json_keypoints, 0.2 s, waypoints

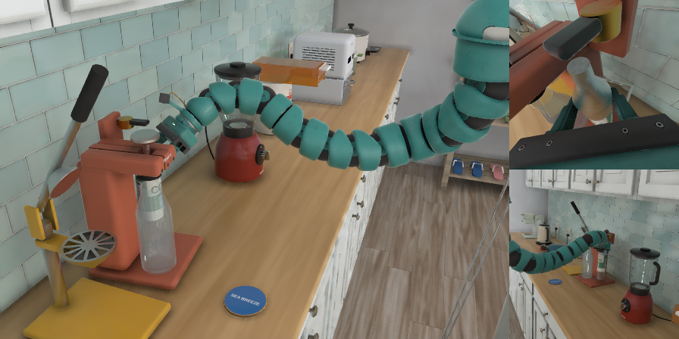R 747 -549 244, 82 12 -56, 15 -99 0, 57. Camera 908 447 712, -36 -82 -45, -92 40 0
{"arm": {"points": [649.0, -563.0, 311.7, 741.4, -510.3, 244.0, 752.7, -586.8, 244.1]}}

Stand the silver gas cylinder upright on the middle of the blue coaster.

{"arm": {"points": [627.9, -537.4, 314.4, 724.1, -494.8, 247.6, 730.8, -561.6, 248.3]}}
